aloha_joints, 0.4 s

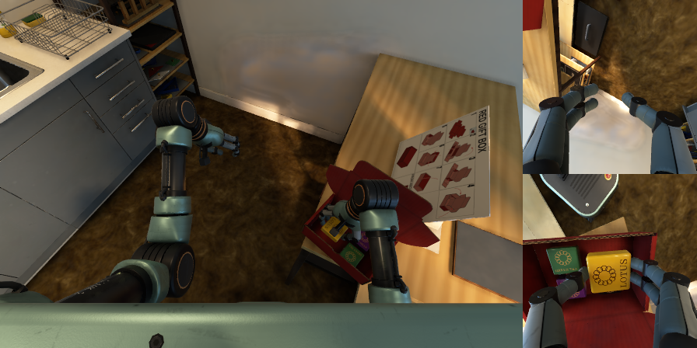R joints -9 1 116 7 -104 -43, 374 -221 914, 5 10 -99, 71 70 10, 53, tips 0 -36 145, 12 35 147, -12 35 147. L joints 22 -9 96 11 -100 -88, 576 106 1030, 28 -34 -90, 11 94 -33, 33, tips 0 26 145, 12 -24 147, -12 -25 147. Torso joints 858. Base. Head 0 57. Camera 123 0 1606, 54 0 -84, 0 -100 0
[0.377, -0.160, 1.667, 0.196, -1.737, -1.537, 0.26, 0.000, 0.026, 0.145, 0.012, -0.024, 0.147, -0.012, -0.025, 0.147, -0.157, 0.026, 2.020, 0.126, -1.808, -0.744, 0.42, 0.000, -0.036, 0.145, 0.012, 0.035, 0.147, -0.012, 0.035, 0.147, 0.858, 0.000, 0.000, 0.000, 0.000, 0.999]

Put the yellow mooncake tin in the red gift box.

[0.377, -0.160, 1.667, 0.196, -1.737, -1.537, 0.27, 0.000, 0.026, 0.145, 0.012, -0.025, 0.147, -0.012, -0.024, 0.147, -0.175, 0.024, 1.911, 0.122, -1.684, -0.769, 0.31, 0.000, -0.024, 0.143, 0.012, 0.025, 0.145, -0.012, 0.025, 0.146, 0.858, 0.000, 0.000, 0.000, -0.001, 0.999]
